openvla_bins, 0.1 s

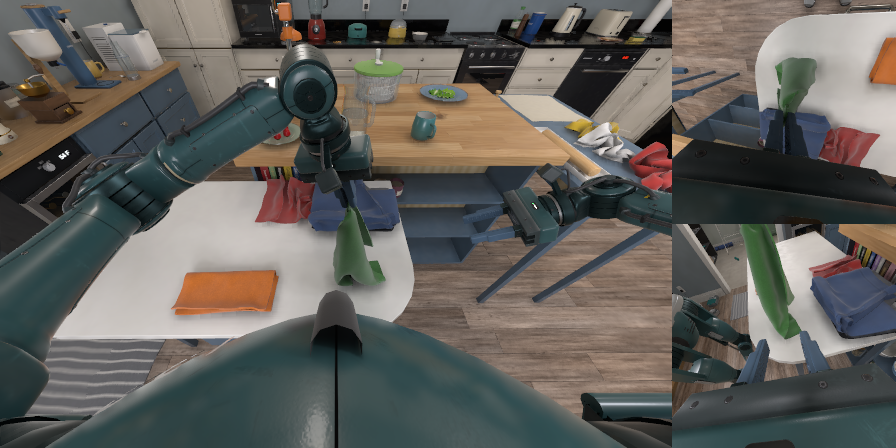R 297 9 485, -86 27 42, 8 -76 65, 44. L 23 -45 421, 27 55 79, -95 0 32, 5. Base. Head 0 49. Camera 1402, 0 -66 -75

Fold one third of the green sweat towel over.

128 128 128 128 128 128 101 123 121 121 134 135 133 0 128 128 128 128 128
